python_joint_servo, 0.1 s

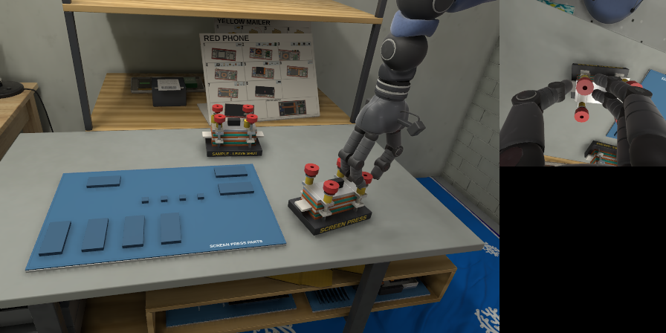R joints 125 57 -128 137 -72 7 85, 526 -323 123, 1 0 -100, 17 99 0, 35, tips 0 -30 177, 15 28 178, -15 28 178. Torso joints 634. Base. Camera 170 296 522, 66 -54 -52, -60 -80 7
arm.servo_j([2.189, 0.995, -2.237, 2.395, -1.253, 0.115, 1.476])
arm.gripper.move(0.035)
arm.move_thumb(0.000, -0.030, 0.177)
arm.move_index(0.015, 0.028, 0.178)
arm.move_middle(-0.015, 0.028, 0.178)
torso.move(0.634)
base.move(0.000, 0.000, 0.000)

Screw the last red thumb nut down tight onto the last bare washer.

arm.servo_j([2.189, 0.994, -2.239, 2.391, -1.252, 0.115, 1.051])
arm.gripper.move(0.036)
arm.move_index(0.015, 0.029, 0.178)
arm.move_middle(-0.015, 0.029, 0.178)
